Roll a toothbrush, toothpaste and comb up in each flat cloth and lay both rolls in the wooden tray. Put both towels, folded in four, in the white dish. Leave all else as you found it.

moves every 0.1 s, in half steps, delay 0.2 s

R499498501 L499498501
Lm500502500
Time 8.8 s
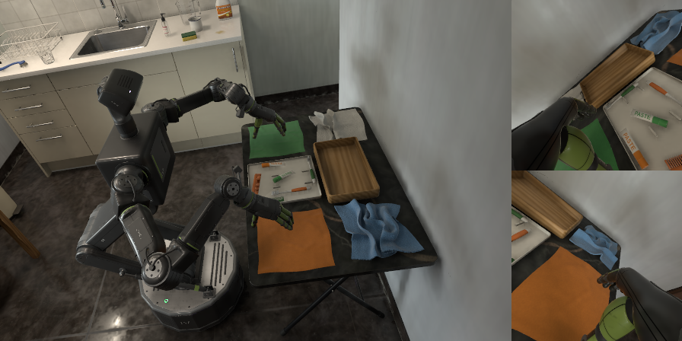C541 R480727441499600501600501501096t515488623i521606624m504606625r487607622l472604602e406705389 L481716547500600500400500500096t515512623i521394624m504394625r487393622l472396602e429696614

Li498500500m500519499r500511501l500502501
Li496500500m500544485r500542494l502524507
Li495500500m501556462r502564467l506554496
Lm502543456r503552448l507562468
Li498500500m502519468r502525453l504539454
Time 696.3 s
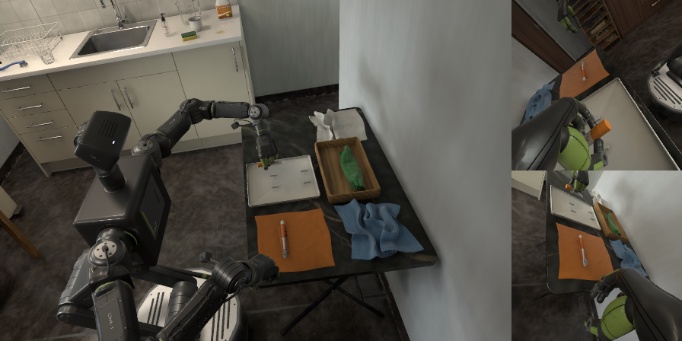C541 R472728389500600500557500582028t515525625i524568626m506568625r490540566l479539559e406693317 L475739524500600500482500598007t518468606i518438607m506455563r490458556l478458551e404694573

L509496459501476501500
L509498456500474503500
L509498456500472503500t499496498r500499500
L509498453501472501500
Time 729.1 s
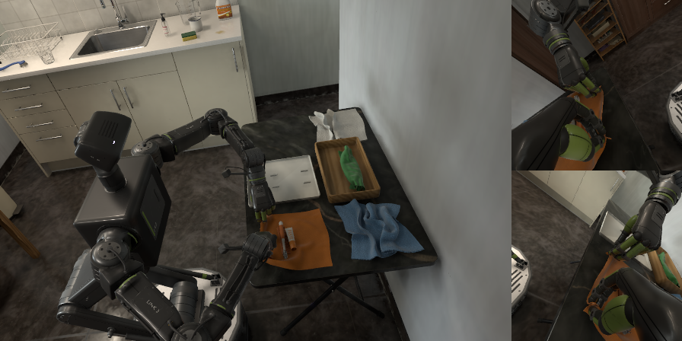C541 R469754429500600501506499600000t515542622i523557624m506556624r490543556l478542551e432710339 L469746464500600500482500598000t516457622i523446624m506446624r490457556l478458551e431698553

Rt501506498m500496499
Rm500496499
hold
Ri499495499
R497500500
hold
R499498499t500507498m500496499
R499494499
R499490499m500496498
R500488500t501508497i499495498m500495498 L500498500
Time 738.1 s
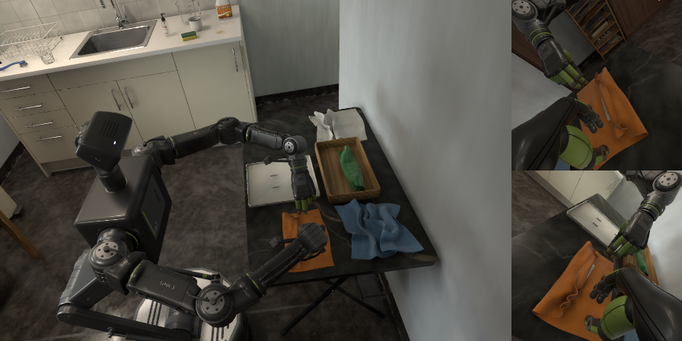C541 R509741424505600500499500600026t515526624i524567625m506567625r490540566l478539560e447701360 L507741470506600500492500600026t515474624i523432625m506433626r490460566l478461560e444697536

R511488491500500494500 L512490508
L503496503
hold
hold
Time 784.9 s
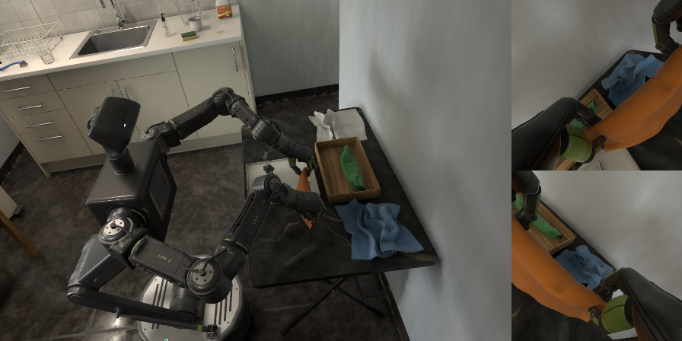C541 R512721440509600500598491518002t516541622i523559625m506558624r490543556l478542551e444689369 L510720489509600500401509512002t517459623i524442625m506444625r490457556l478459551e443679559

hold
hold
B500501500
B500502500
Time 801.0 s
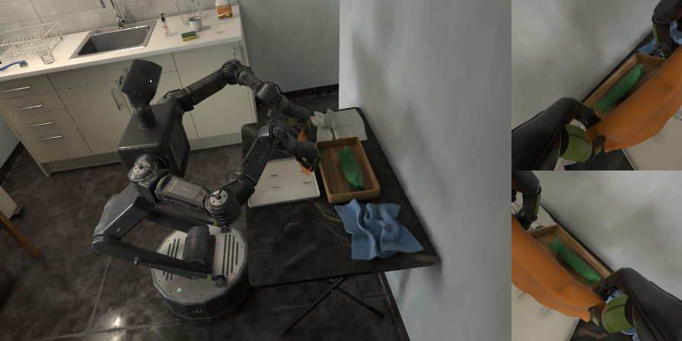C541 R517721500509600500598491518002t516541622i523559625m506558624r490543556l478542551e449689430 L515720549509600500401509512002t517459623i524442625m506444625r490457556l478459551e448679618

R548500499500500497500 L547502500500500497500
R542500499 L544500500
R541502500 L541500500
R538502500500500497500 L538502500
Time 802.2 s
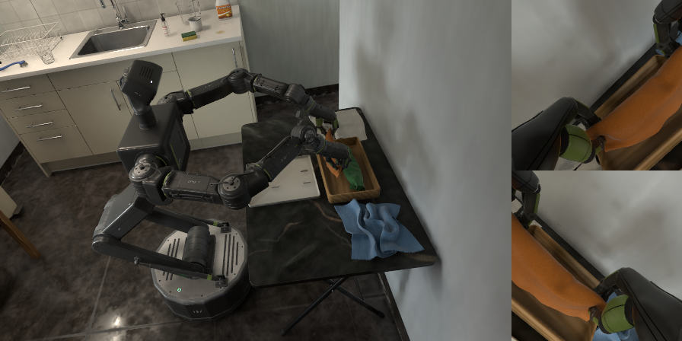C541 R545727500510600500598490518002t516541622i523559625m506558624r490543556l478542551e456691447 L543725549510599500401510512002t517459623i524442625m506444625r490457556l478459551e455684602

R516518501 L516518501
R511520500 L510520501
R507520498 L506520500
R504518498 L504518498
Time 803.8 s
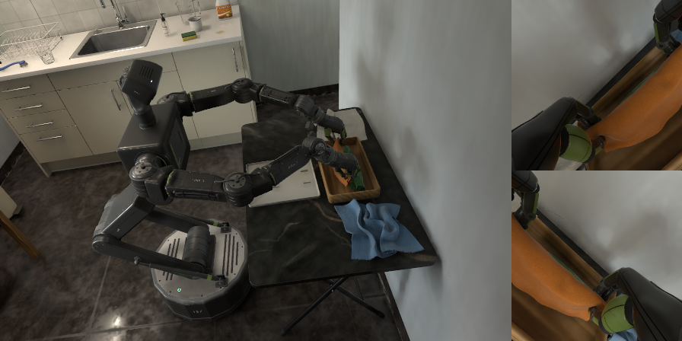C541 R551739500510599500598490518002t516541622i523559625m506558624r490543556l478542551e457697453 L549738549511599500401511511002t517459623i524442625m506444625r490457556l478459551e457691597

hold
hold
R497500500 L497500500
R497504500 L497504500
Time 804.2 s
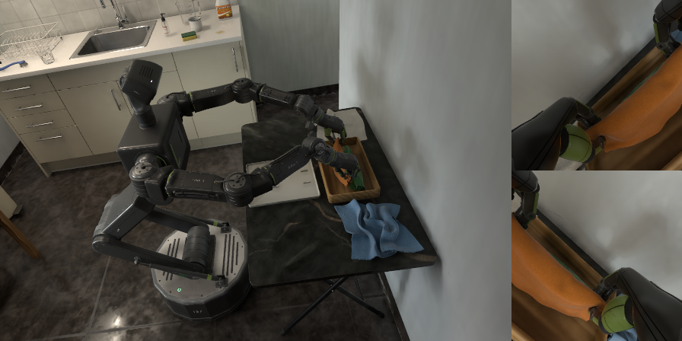C541 R551739500510599500598490518002t516541622i523559625m506558624r490543556l478542551e457697453 L549738549511599500401511511002t517459623i524442625m506444625r490457556l478459551e457691597

R496508499 L496508502
R496508499 L494508500
R496508499 L494508500
R496508499 L494508500
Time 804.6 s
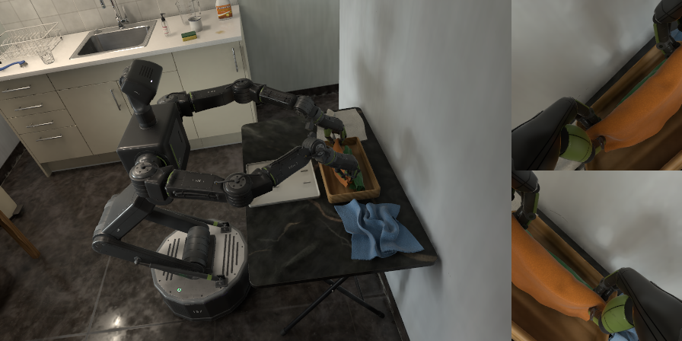C541 R551741500510599500598490518002t516541622i523559625m506558624r490543556l478542551e457698452 L549739549511599500401511511002t517459623i524442625m506444625r490457556l478459551e457692597

R493508499 L494508500
R492508500 L492510500
R489510500 L489510500
R486512500 L486512500
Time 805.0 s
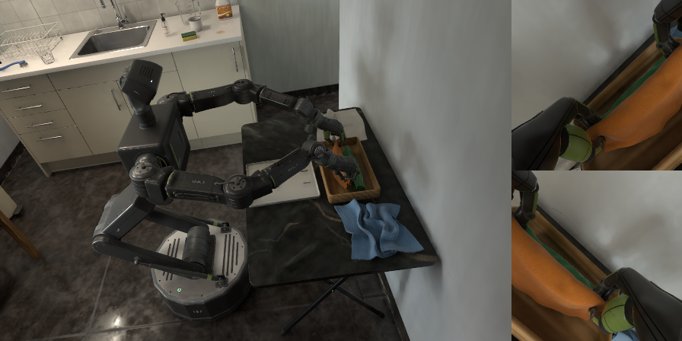C541 R550743500510599500598490518002t516541622i523559625m506558624r490543556l478542551e457699452 L548742549511599500401511511002t517459623i524442625m506444625r490457556l478459551e457693598

R484512499 L486510500
R484510499 L486510500
R486508500 L486508500
R487508499 L486508500
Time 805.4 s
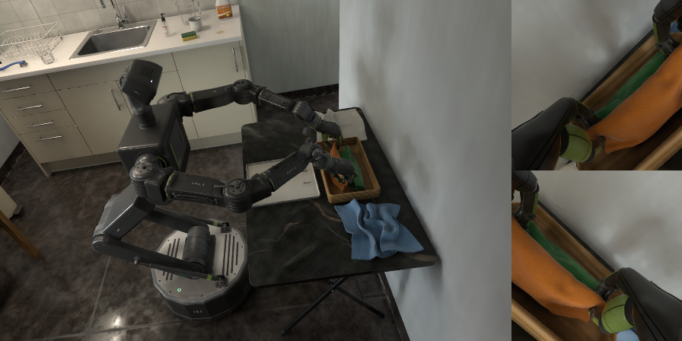C541 R548746500510599500598490518002t516541622i523559625m506558624r490543556l478542551e456701449 L546745549511599500401511511002t517459623i524442625m506444625r490457556l478459551e456694600

R487508499e497500492 L487508499
R487508499 L487508499
R489506500 L486506500
R487506499 L487506502
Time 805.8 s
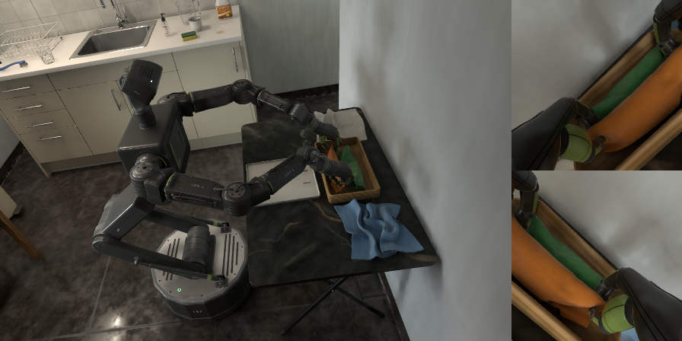C541 R545748500510599500598490518002t516541622i523558625m506558624r490543556l478542551e455701446 L543747549511599500401511511002t517459623i524442625m506444625r490457556l478459551e455695602

hold
hold
hold
hold
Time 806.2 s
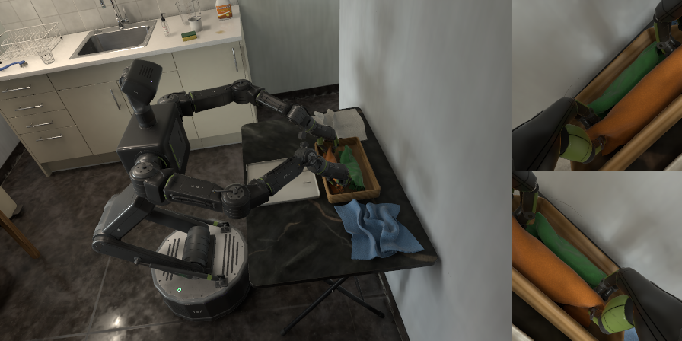C541 R544750499510599500598490518002t516541622i523559625m506558624r490543556l478542551e455702445 L542748549511599500401511511002t517459623i524442625m506444625r490457556l478459551e455696604

hold
hold
hold
Rt500503499i500497499m500498499r500499501l501499502 Lt499495498i499504499m500501499r500500502l500500501
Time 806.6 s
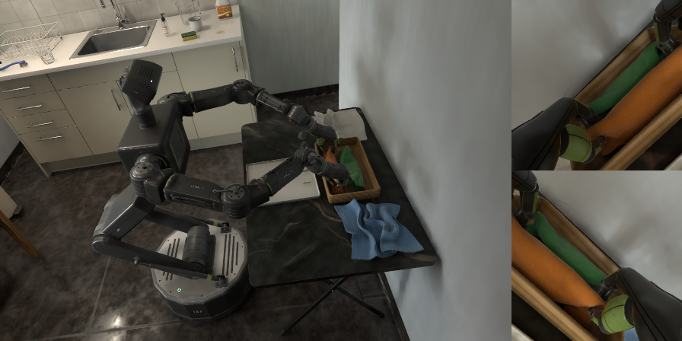C541 R544750499510599500598490518002t516541622i523558625m506558624r490543556l478542551e455702445 L542748549511599500401511511002t517459623i524442625m506444625r490457556l478459551e455696604

R499498501t500493501i501504500m500505500r500499504l500499503 L500498500t499506501i499496500m500494500r500501504l500501503
Rt499485502i501509501m500510501r500498505l501497507 Lt498514501i500491500m500489500r500501506l501502507e504494493
Rt499484502i501510501m500510501r500498508l500499504 Lt499515501i500490500m500489501r500501504l501501504
Rt500489501i500506501 Lt499511501m500493501
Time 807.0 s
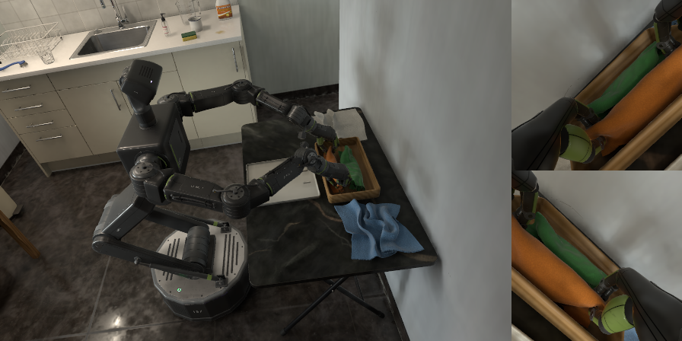C541 R544750500510599500598490518007t516538623i523560625m506560624r490542559l478541553e455702446 L542748549511599500401511511006t516462623i523440625m506441624r490458559l478459553e455695603

R499496499t500496500i500502500m500502500r500499504l500500502 Lt500504500i500498500r500500502l500500502
Lt500501500
Rr500500501 Lr500500502
Rl501500501 Lr500500502l500500502
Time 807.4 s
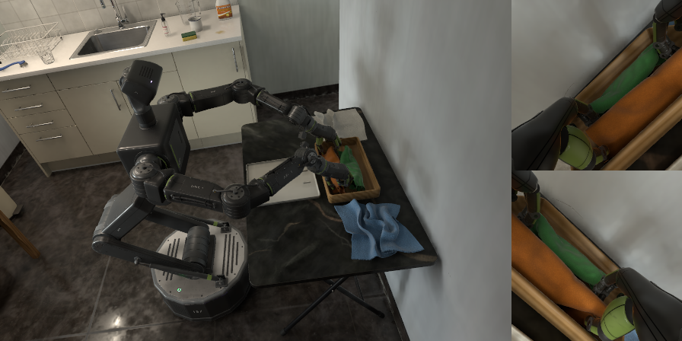C541 R544750500510599500598490518028t515525624i524568626m506568625r490540565l478540557e455702445 L542748549511599500401511511027t515474624i524432625m506432625r490459563l479460557e455695603

R500498500l501500501
L500498500r500501501
Lr500501501
hold
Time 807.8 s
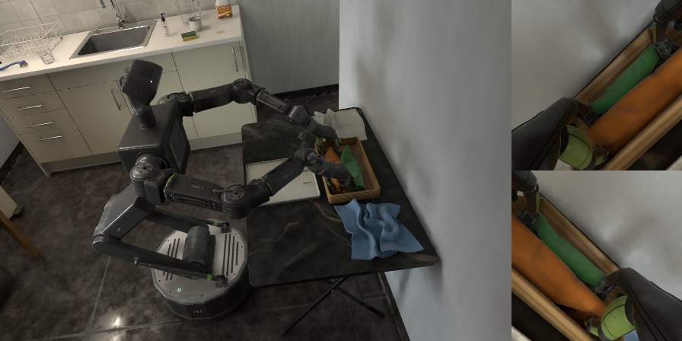C541 R544750499510599500598490518028t515525624i524568625m506568625r490540566l479539559e455702446 L542748549511599500401511511027t515474624i524432625m506432625r490459565l478461560e455695603

R500496500 L499496501
R500492497 L500492503
R498488496 L500486506
R497480492 L497480509
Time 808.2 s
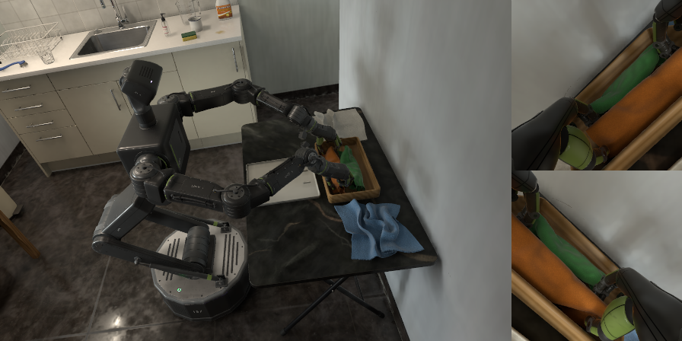C541 R544749499510599500598490518028t515525624i524568625m506568625r490540566l479539559e455702446 L542748549511599500401511511027t515474624i524432625m506432625r490460566l478460560e455694603

R498474490 L497474509
R500470489 L499470510
R498466490 L499466510501502501500
R500462492500500503500 L502464510502502504500
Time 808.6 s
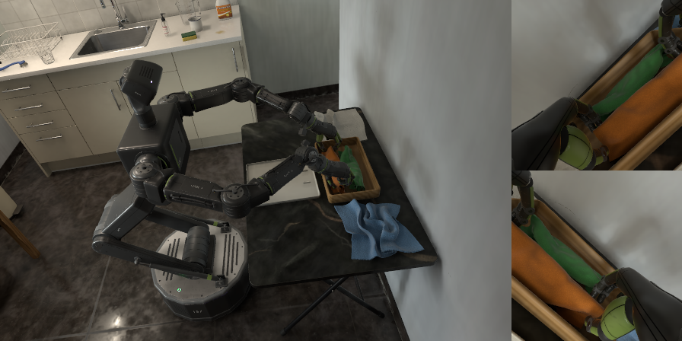C541 R545745498510599500598490518028t515525624i524568625m506568625r490540566l479539559e455700444 L543744551511599500401511511027t515474624i524432625m506432625r490460566l478460560e455692605

R503462491500498508500 L503462508499504507500
R505458494500496508500 L504458507499504510500
R507452496500496508500 L509452508500504508500
R510448495500498508500 L510448504500504508500
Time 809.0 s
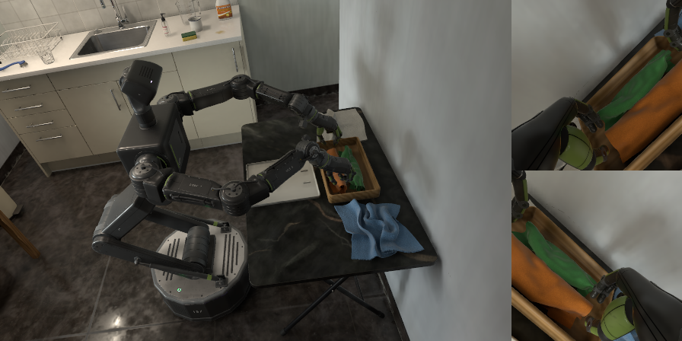C541 R545738495507600500598494519028t515525624i524568625m506568625r490540566l479539559e456696446 L543737553507600500401507514027t515474624i524432625m506432625r490460566l478460560e455689604

R510448495500498508500 L510448504500504508500
R504466498500498506500 L504466501
L499488501
R499498499
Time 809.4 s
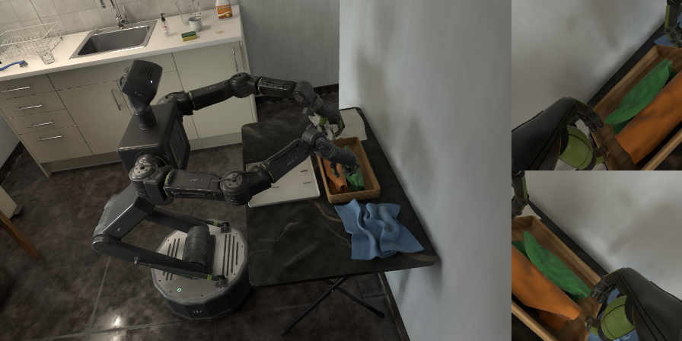C541 R547727495500600501598500521028t515525624i524568625m506568625r490540566l479539559e457690451 L546726554501600500401501517027t515474624i524432625m506432625r490460566l478460560e456685599

hold
hold
hold
hold
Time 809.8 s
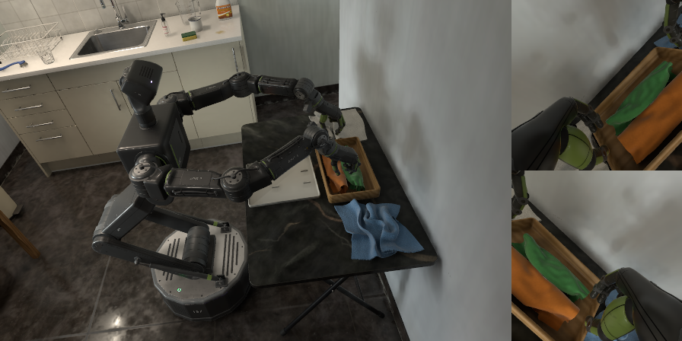C541 R548727495500600500598500521028t515525624i524568625m506568625r490540566l479539559e457690451 L546726554500600500401500517027t515474624i524432625m506432625r490460566l478460560e456685599

hold
hold
B500494500
B500484500
B500472500
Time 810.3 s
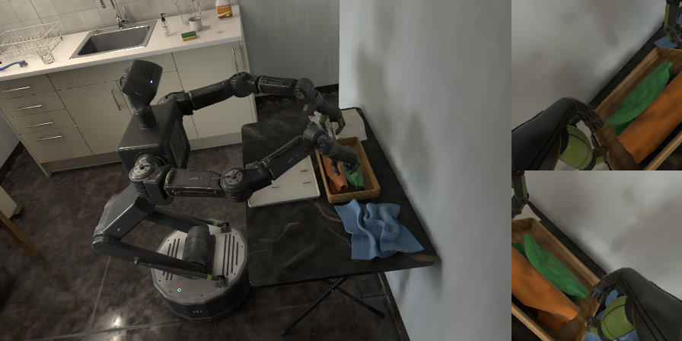C541 R548727495500600500598500521028t515525624i524568625m506568625r490540566l479539559e457690451 L546726554501600500401501517027t515474624i524432625m506432625r490460566l478460560e456685598

B499462500
B499452500
B499445500
B500440500
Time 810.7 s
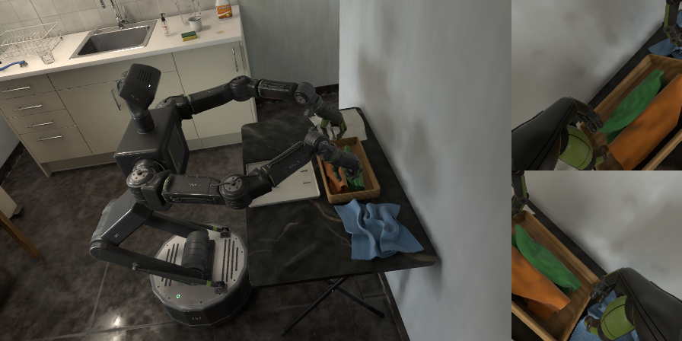C541 R547727481500600500598500521028t515525624i524568625m506568625r490540566l479539559e457690434 L545726541500600500401500517027t515474624i524432625m506432625r490460566l478460560e456685582

B500438500
L499498501 B499436500
B499438500
B500441500
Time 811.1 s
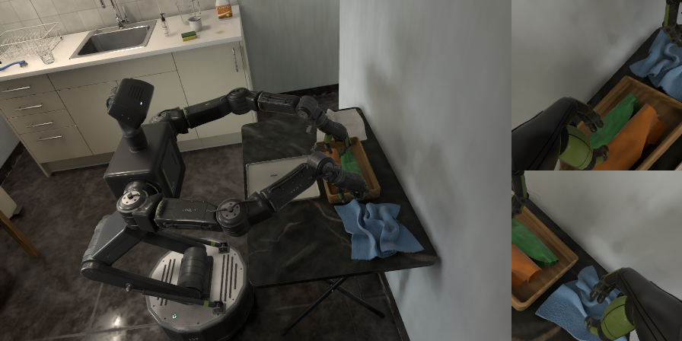C541 R547727455500600500598500521028t515525624i524568625m506568625r490540566l479539559e457690408 L545726514500600500401500517027t515474624i524432625m506432625r490460566l478460560e456685555

B500446499
B499453499
B499462500
B500473501
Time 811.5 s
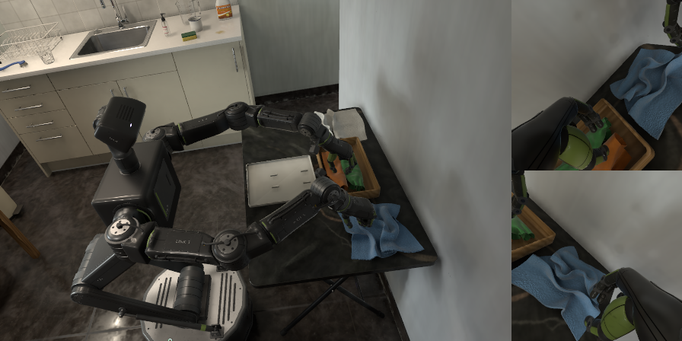C541 R547727428500600501598500521028t515525624i524568625m506568625r490540566l479539559e457690384 L545726488500600500401500517027t515474624i524432625m506432625r490460566l478460560e456685531

B500484500
hold
hold
hold
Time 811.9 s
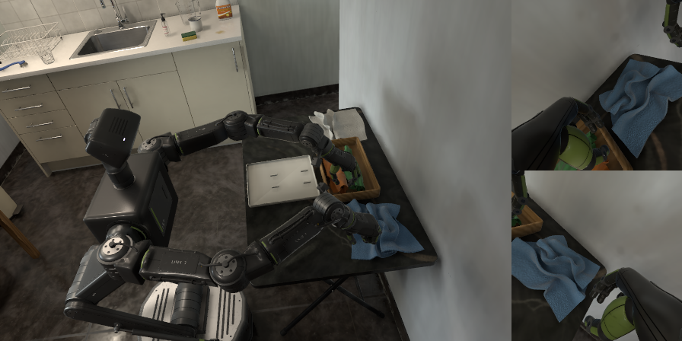C541 R547727418500600501598500521028t515525624i524568625m506568625r490540566l479539559e457690376 L545726478500600500401500517027t515474624i524432625m506432625r490460566l478460560e456685523

hold
hold
hold
hold
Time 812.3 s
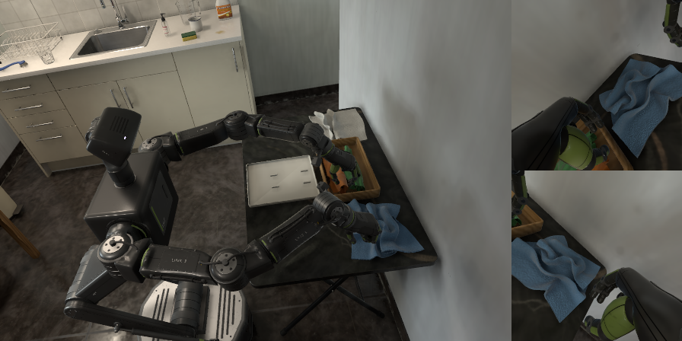C541 R547727419500600500598500521028t515525624i524568625m506568625r490540566l479539559e457690376 L545726479500600500401501517027t515474624i524432625m506432625r490460566l478460560e456685523

hold
R499512513500498500500 L495514490
R499526524 L492528479
R502534527500496500500 L491536478
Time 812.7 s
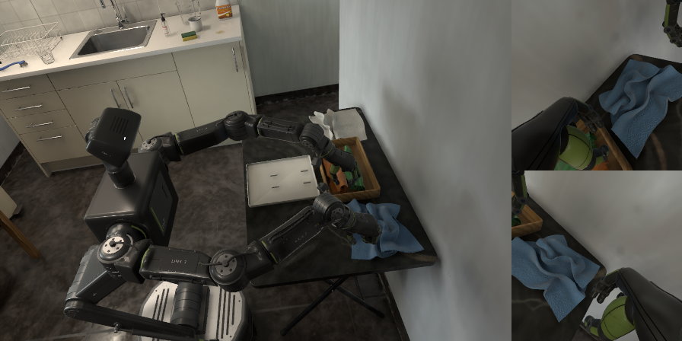C541 R547727419500600500598500521028t515525624i524568625m506568625r490540566l479539559e457691377 L545726478501600500401501517027t515474624i524432625m506432625r490460566l478460560e456685523

R501534523 L492534482
R499532518500496500500 L494534486
R499530513 L495534490
R499534507 L496534493
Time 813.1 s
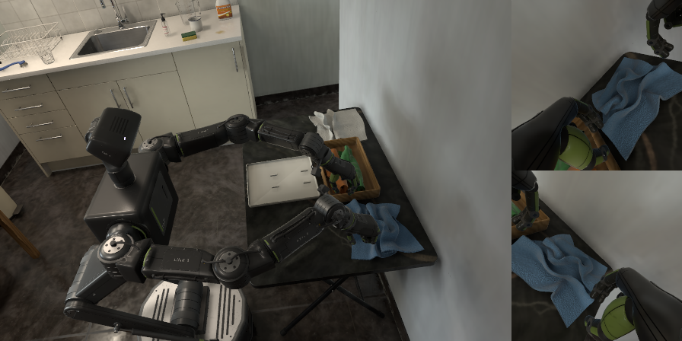C541 R548735425500600500597500523028t515525624i524568625m506568625r490540566l479539559e458694381 L544734474500600500401500517027t515474624i524432625m506432625r490460566l478460560e456689522

R497536506 L496536496
R497538503499500499500 L497538500
R497536503 L497536500
R496532502 L497532500
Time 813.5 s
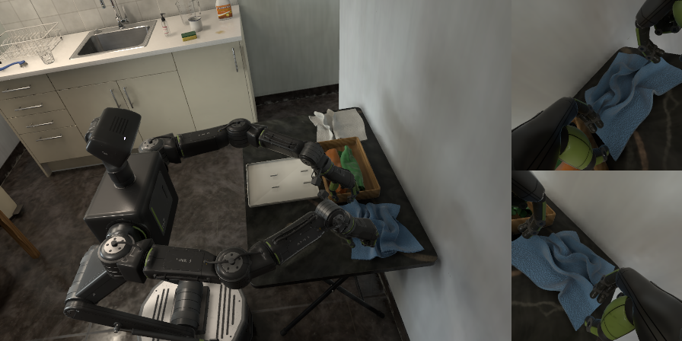C541 R548743426500600500597500524028t515525624i524568625m506568625r490540566l479539559e457699382 L543743472500600500401500517027t515474624i524432625m506432625r490460566l478460560e456694522

R497528500 L497526500500502500500
R499520499 L497520500
R497516500 L497514500500500500500e500504494
R497512500 L497512500e500502494
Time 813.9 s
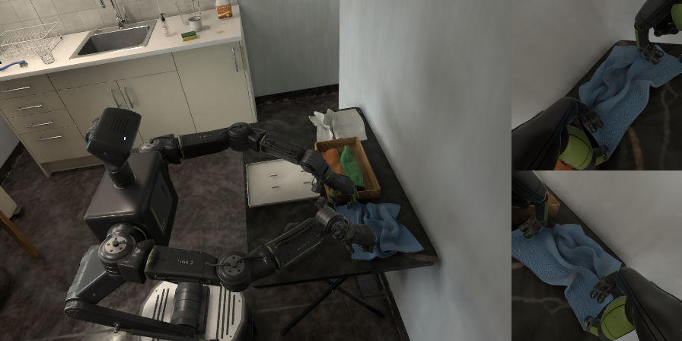C541 R548750427500600500597500524028t515525624i524568625m506568625r490540566l479539559e457702383 L543750473500600500402500517027t515474624i524432625m506432625r490460566l478460560e456697521

R497508500 L499508499
R496506499 L497504500
hold
L497502500
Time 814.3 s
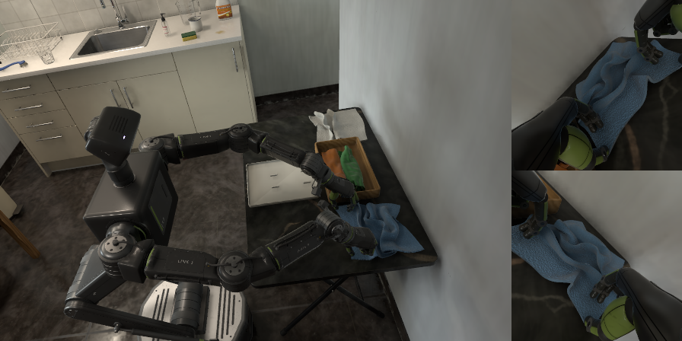C541 R548753427500600500597500524028t515525624i524568625m506568625r490540566l479539559e457703383 L544752472500600500401500517027t515475624i524433625m506432625r490460566l478460560e456697521

R499500499m501500501
hold
Lt500500501i500499501
Rt500504500i500495500m500495500 Lt500496500i500504500m500505500
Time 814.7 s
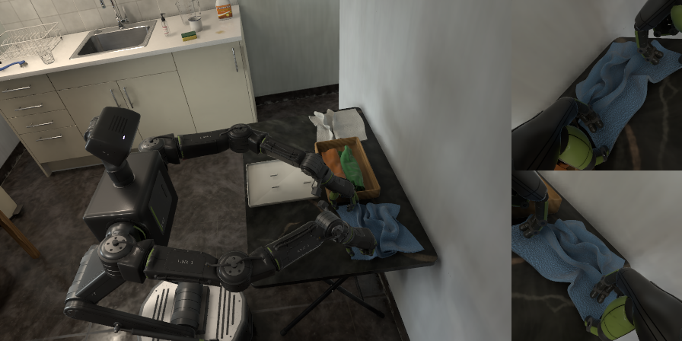C541 R548753427500600500597500524027t515526624i524568625m507568625r490540566l479539559e457703383 L543752473501600500401501517027t515474624i524433625m506432625r490460566l478460560e456697521

hold
Rt500504500i500495500m500495500 Lt500494500i500505500
Rt500504500 Lt500496500i500502500m500501500
Rt500505499i499497499m500497499r500500499 Lt501491498i499504499m500503499r500500498l501500498
Rt501510497i499494498m499495498r500500497l500500498 Lt501485496i499508498m499507498r500500497
